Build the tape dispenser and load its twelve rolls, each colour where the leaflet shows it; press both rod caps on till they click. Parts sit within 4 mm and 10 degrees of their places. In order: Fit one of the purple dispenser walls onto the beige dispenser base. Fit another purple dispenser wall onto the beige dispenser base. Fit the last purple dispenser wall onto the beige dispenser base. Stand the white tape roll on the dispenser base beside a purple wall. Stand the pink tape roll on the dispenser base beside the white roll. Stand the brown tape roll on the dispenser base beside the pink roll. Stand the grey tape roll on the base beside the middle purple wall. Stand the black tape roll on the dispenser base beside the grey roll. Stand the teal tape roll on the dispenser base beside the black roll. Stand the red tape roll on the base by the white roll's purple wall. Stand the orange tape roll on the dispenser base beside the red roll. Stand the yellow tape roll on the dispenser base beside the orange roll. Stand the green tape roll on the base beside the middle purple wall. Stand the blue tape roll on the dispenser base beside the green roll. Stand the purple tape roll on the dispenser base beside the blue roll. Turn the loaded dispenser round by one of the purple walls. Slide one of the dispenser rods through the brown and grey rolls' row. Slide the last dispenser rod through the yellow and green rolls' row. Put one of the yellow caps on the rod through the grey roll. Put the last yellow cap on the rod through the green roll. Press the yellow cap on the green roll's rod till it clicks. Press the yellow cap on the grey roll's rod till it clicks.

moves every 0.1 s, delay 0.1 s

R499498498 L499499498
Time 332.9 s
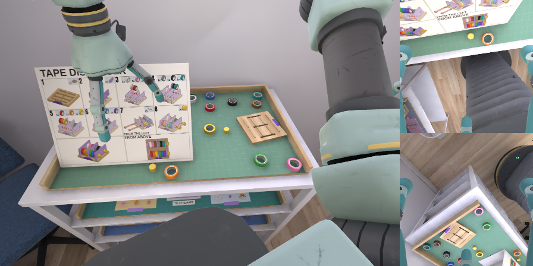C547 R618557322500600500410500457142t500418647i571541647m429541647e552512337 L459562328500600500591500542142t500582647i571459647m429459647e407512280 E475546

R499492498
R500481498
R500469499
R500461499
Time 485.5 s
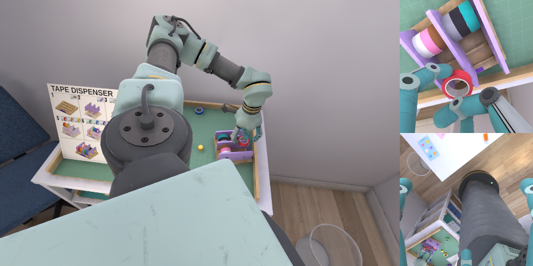C552 R602535182500600500404500472142t500418647i571541647m429541647e572500123 L542646361500600501492499600044t500471603i527486647m472486648e479557373 E568551

hold
hold
L499498500
L499499500
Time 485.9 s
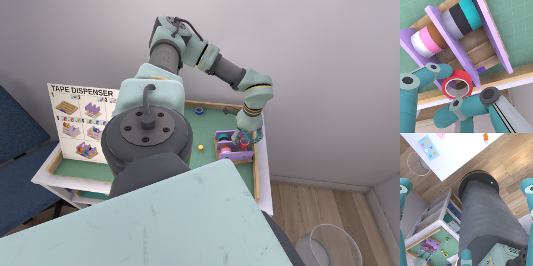C552 R602535182500600500404500472142t500418647i571541647m429541647e572500123 L542646360500600500493500600044t500471603i527486647m472486648e480557373 E568551

L500504501498500499500
L500510502496499499500
L499515502494499499500
L499516501493500499500
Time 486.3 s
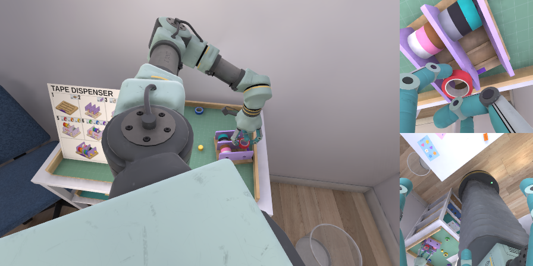C552 R602535182500600500404500472142t500418647i571541647m429541647e572500123 L542650361501600496492504600044t500471603i527486647m472486648e480558373 E568551

L499516502493500499500
L499514503494500499500
L499510505496500499500
L499506506497500500500
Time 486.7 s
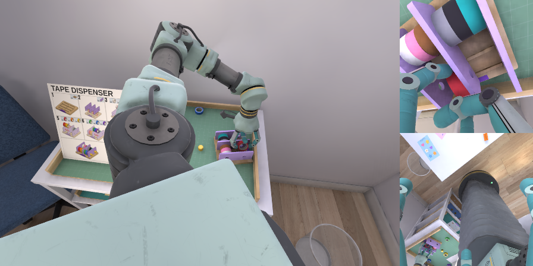C552 R602535182500600500404500472142t500418647i571541647m429541647e572500123 L542655362502599488492512599044t500471603i527486647m472486648e480561373 E568551

L499502504
hold
L499498495503500500500
L500498490506500500500
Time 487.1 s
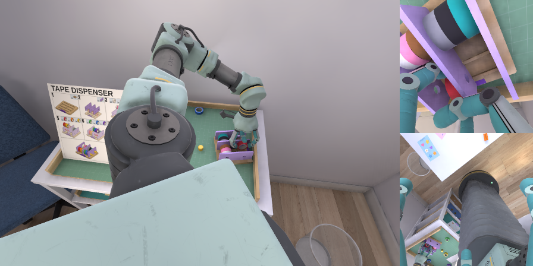C552 R602535182500600500404500472142t500418647i571541647m429541647e572500122 L542656363501599487492513599044t500471603i527486647m472486648e481561373 E568551

L500499486508500501500
L500500485509500501500
L500502488507500500500
L501504491505500500500
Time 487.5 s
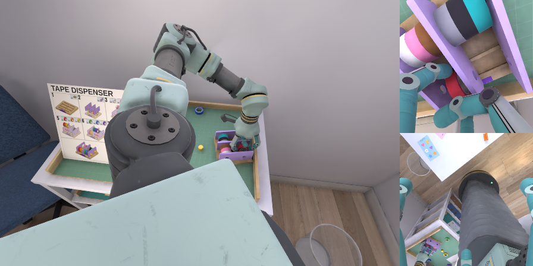C552 R602535182500600500404500472142t500418647i571541647m429541647e572500123 L542657359501600498492503600044t500471603i527486647m472486648e483561373 E568551

hold
hold
hold
hold
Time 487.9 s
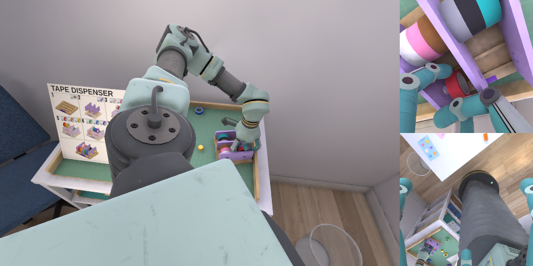C552 R602535182500600500404500472142t500418647i571541647m429541647e572500123 L542658358500600499492501600044t500471603i527486647m472486648e484562373 E568551

hold
hold
L499499500
hold
hold
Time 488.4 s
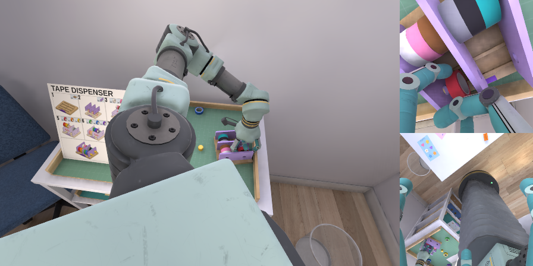C552 R602535182500600500404500472142t500418647i571541647m429541647e572500123 L542658358500600499492501600044t500471603i527486647m472486648e484562373 E568551

hold
hold
Li503498500m497498500
Lt500500499
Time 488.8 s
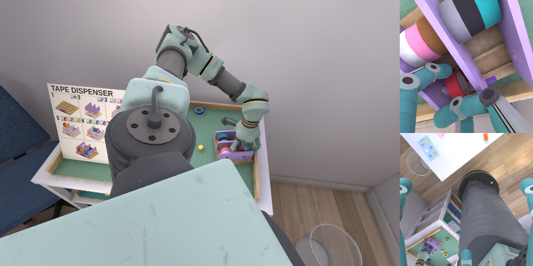C552 R602535182500600500404500472142t500418647i571541647m429541647e572500123 L542658358500600499492501600044t500471603i527486647m472486648e484562373 E568551

Li503498500
Li503498500m498498500
Lt500500501i503498500m498498499
Lt500500501i502498500m498498499
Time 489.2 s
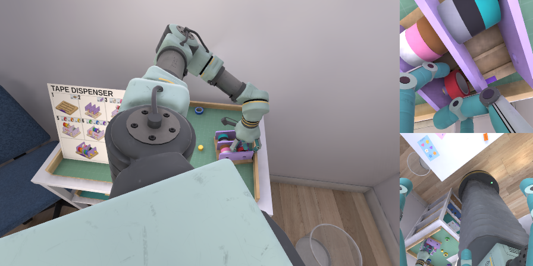C552 R602535182500600500404500472142t500418647i571541647m429541647e572500123 L542658358500600499492501600050t500471602i531483647m469483648e484562373 E568551

hold
hold
Lt500500499
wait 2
Lt500500501
L499497499
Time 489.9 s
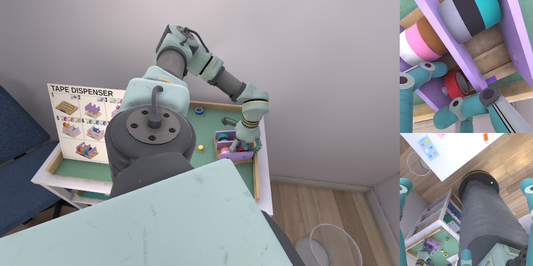C552 R602535182500600500404500472142t500418647i571541647m429541647e572500123 L542658358500600499492501600053t500471602i532482647m467482647e484562373 E568551

L499487499
L499474500
L499461500t500500499e490482502
L499454499
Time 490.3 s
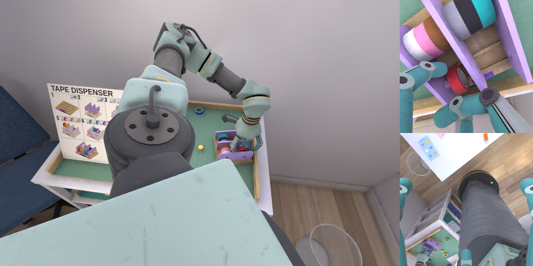C552 R602535182500600500404500472142t500418647i571541647m429541647e572500123 L542650358500600500492501600053t500471603i532482647m467482647e481559373 E568551

L499449499
L499446499
L500444499
L499444499
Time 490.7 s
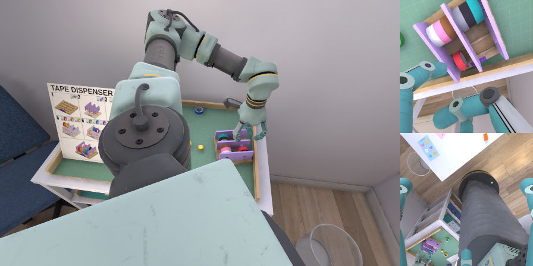C552 R602535182500600500404500472142t500418647i571541647m429541647e572499123 L542630358501600500492500600053t500471602i532482647m467482647e476552373 E568551

L499443499
L499444499
L499445499
L500449499
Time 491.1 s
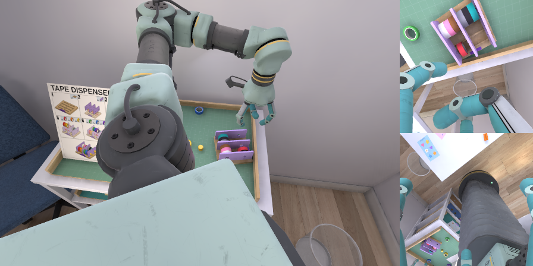C552 R602535182500600500404500472142t500418647i571541647m429541647e572500123 L542610358501600500492501600053t500471602i532482647m467482647e473547373 E568551

L500457499
L500467499
L499480499
hold
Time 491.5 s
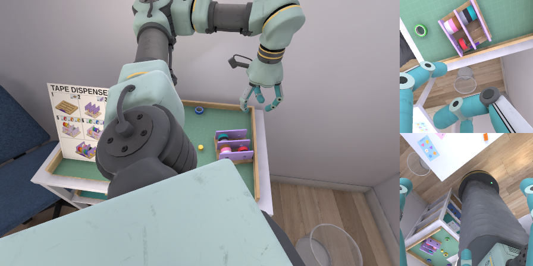C552 R602535182500600500404500472142t500418647i571541647m429541647e572499123 L542597358500600499492501600053t500471602i532482647m467482647e473544373 E568551

hold
hold
hold
B500500506
B500500516
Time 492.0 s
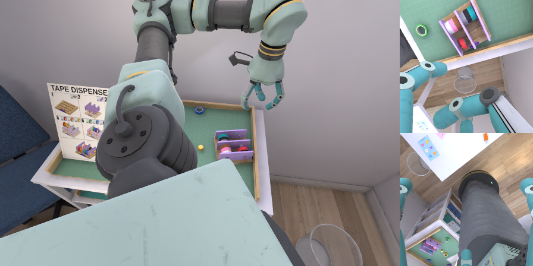C552 R602535182500600500404500472142t500418647i571541647m429541647e572500123 L542596358500600499492501600053t500471602i532482647m467482647e473544373 E568551

B501500528
B501500539
B501501550
B500501559
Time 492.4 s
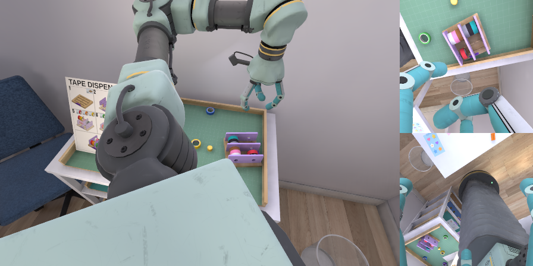C552 R602535182500600500404500472142t500418647i571541647m429541647e572500123 L542596358500600500492500600053t500471602i532482647m467482647e473544373 E568551

B500501566
B501501572
B501501577
B501501580
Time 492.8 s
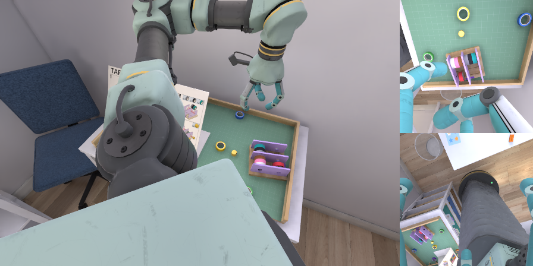C552 R602535182500600500404500472142t500418647i571541647m429541647e572500123 L542597358500600499492501600053t500471602i532482647m467482647e473544373 E568551

B501501581
B501501580
B500501577
B500501572
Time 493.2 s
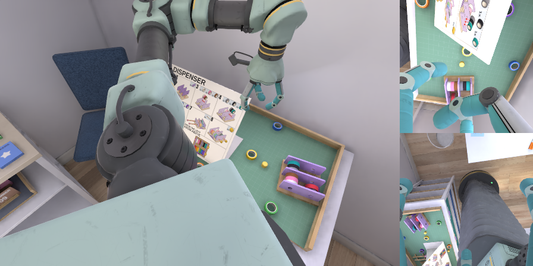C552 R602535182500600500404500472142t500418647i571541647m429541647e571499123 L542597358500600499492501600053t500471602i532482647m467482647e473544373 E568551

B501500566
B501500558
B501500549
B500501539
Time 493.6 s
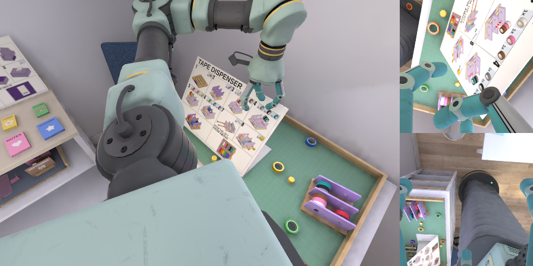C552 R602535182500600500404500472142t500418647i571541647m429541647e572499123 L542597358500600499492501600053t500471602i532482647m467482647e474544373 E568551

B500501528
B500500517
hold
hold
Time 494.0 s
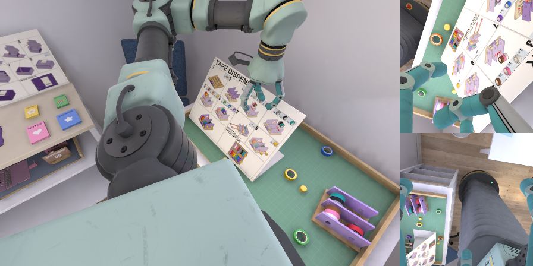C552 R602535182500600500404500472142t500418647i571541647m429541647e572499122 L542597358500600499492501600053t500471602i532482647m467482647e474544372 E568551

hold
hold
hold
hold
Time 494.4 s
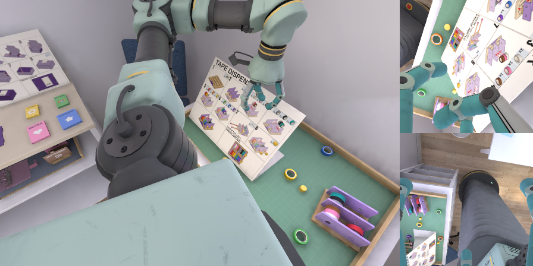C552 R602535182500600500404500472142t500418647i571541647m429541647e572500123 L542597358500600499492501600053t500471602i532482647m467482647e473544373 E568551

hold
E487501
E460502
E425503
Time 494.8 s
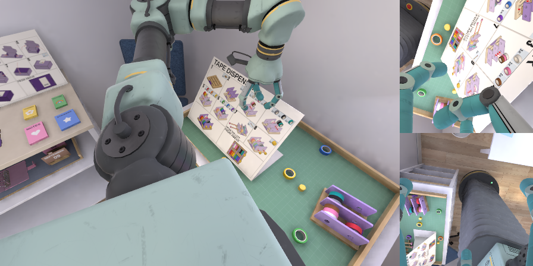C552 R606535191500600500407500464142t500418647i571541647m429541647e581499129 L531596361500600499484501599053t500471602i532482647m467482647e462544370 E563551

E393504
E373505
E368506
E380505
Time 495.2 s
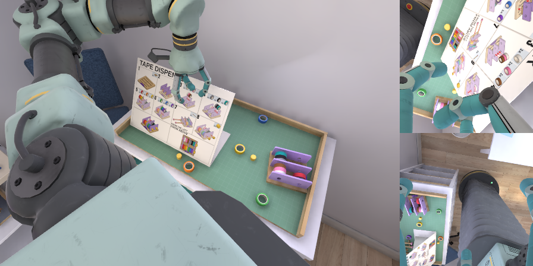C553 R613534241500600500431500427142t500418647i571541647m429541647e616499174 L472596362501600500442501582053t500471602i532482647m467482647e405544340 E538552

E407504
E444502
hold
hold
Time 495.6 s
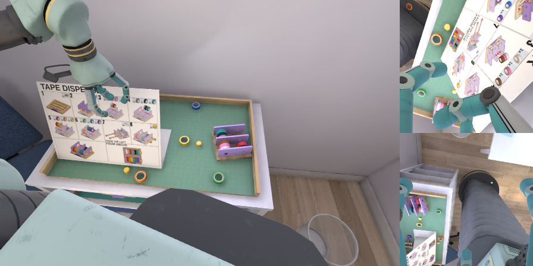C554 R604534276500600500457500410142t500418647i571541647m429541647e628499214 L432596347501600500420501560053t500471602i532482647m467482647e375543305 E519553

hold
hold
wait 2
L502510494500503500500
L504523489500506500500
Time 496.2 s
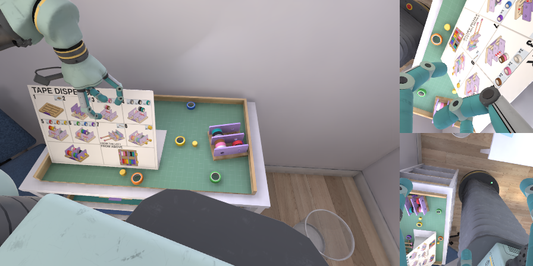C554 R603534277500600500458500409142t500418647i571541647m429541647e628499215 L431596346501600500419501559053t500471602i532482647m467482647e375544304 E519553

L506538483500509500500
L508545480500511500500
L509550478500513500500
L509552478500513500500
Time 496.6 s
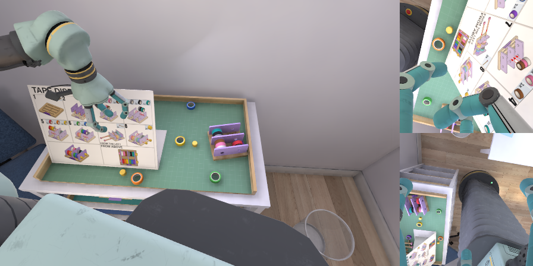C554 R603534277500600500458500409142t500418647i571541647m429541647e628499215 L433611341500600499427501568053t500471602i532482647m467482647e374548303 E519553

L509552478501513500500
L509552477501513500500
L509551477501514500500
L509551478500514500500e510514513
